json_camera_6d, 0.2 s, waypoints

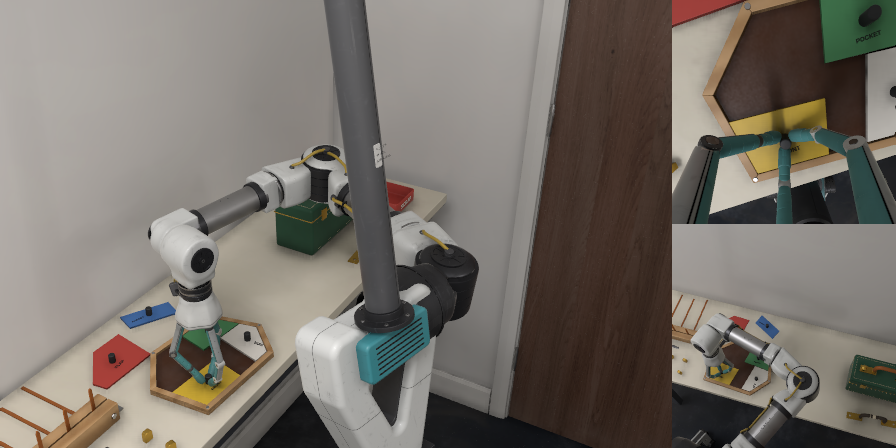R -249 298 1535, 2 85 52, 98 -11 15, 10, tips 0 -10 199, 11 6 200, -10 6 199. Base. Camera 1861, 0 -86 -51
{"arm": {"position": [-0.249, 0.298, 1.535], "rotation": [-0.181, -0.509, 0.842, 0.983, -0.109, 0.146], "gripper": 0.010, "thumb": [0.000, -0.010, 0.199], "index": [0.011, 0.006, 0.200], "middle": [-0.010, 0.006, 0.199]}, "base": [0.000, 0.000, 0.000]}

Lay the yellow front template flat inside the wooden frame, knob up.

{"arm": {"position": [-0.249, 0.299, 1.535], "rotation": [-0.181, -0.508, 0.842, 0.983, -0.109, 0.146], "gripper": 0.012, "thumb": [0.000, -0.010, 0.199], "index": [0.012, 0.007, 0.200], "middle": [-0.010, 0.007, 0.199]}, "base": [0.000, 0.000, 0.000]}
